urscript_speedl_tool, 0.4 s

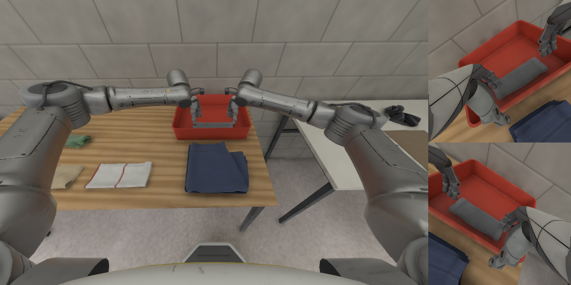R 90 481 588, -13 96 -25, -7 24 97, 75, tips 11 6 134, 25 96 135, 7 97 136, -11 97 132. L -90 481 587, 12 96 -24, -6 -24 -97, 74, tips 11 -6 134, 25 -96 136, 6 -96 135, -12 -97 131. Base. Head 0 49. Camera 644, 0 75 66, 100 0 0

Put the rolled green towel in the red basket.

speedl(in_tool([0.001, -0.002, 0.001, 0.00, 0.00, 0.00]), a=5) # right
rq_move(72) # right
set_thumb([0.000, 0.000, 0.000]) # right
set_index([0.000, 0.000, 0.000]) # right
set_middle([0.000, 0.000, 0.000]) # right
set_ring([0.000, 0.000, 0.000]) # right
speedl(in_tool([0.000, 0.000, 0.000, 0.00, 0.00, 0.00]), a=5) # left
rq_move(72) # left
set_thumb([0.000, 0.000, 0.000]) # left
set_index([0.000, 0.000, 0.000]) # left
set_middle([0.000, 0.000, 0.000]) # left
set_ring([0.000, 0.000, 0.000]) # left
set_base([0.000, 0.149, 0.000])
set_head([0.00, 0.00])
